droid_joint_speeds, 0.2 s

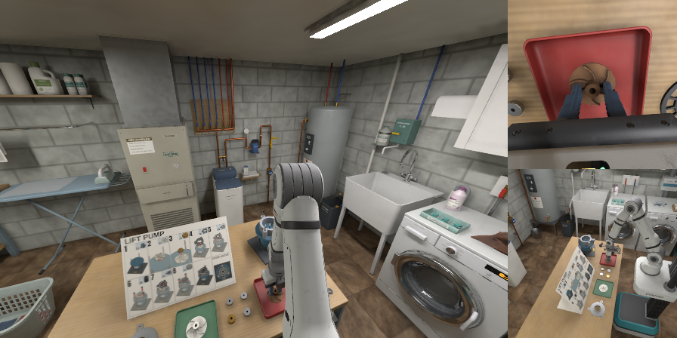R joints 17 32 133 -1 14 -16, 418 -110 28, 0 -1 -100, 0 -100 1, 31. Torso joints 592. Base. Camera 12 121 780, 87 -29 -39, -32 -95 0

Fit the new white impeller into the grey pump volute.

[-0.01, -0.26, 0.04, 0.01, 0.22, 0.00, 0.72, 0.001, 0.000, 0.000, 0.00]
